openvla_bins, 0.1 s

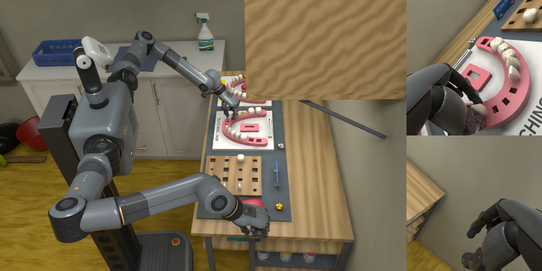R 148 275 1061, 9 73 68, 100 -7 -6, 13, tips 17 26 123, 25 66 125, 6 44 75, -13 40 67. L 141 -98 1841, 11 74 67, -87 -25 42, 7, tips 17 -29 123, 25 -58 124, 6 -45 64, -14 -43 57. Camera 1270, -9 -72 -69

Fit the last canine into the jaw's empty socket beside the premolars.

128 128 128 128 128 128 35 128 128 128 128 128 128 128 128 128 128 128 128 128 128 128 128 128 128 0 127 132 129 128 124 130 128 128 128 128 128 128
